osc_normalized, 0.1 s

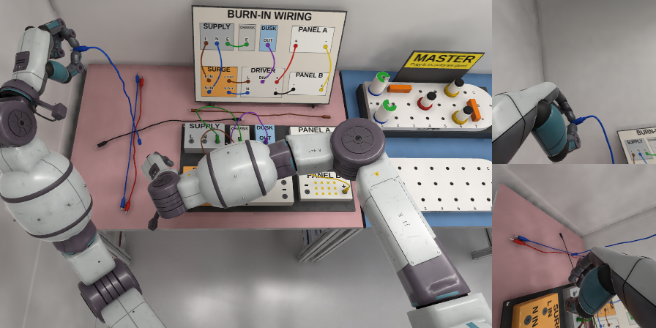R 679 215 158, 26 -42 -87, 85 52 0, 33, tips 21 31 153, 34 85 155, 9 85 155. L 854 352 532, 55 -52 -66, -78 -4 -63, 0, tips 24 -45 132, 27 -70 135, 9 -56 78. Base. Camera 216 198 1201, 38 -18 -91, -28 -96 7

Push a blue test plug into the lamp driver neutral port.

[0.000, 0.000, 0.000, 0.000, 0.000, 0.000, 0.44, 0.000, 0.000, 0.000, 0.000, 0.000, 0.000, 0.000, 0.000, 0.000, 0.000, 0.000, 0.000, 0.000, 0.000, 0.000, 0.99, 0.000, 0.000, 0.000, 0.000, 0.000, 0.000, 0.000, 0.000, 0.000, 0.000, 0.000, 0.000]
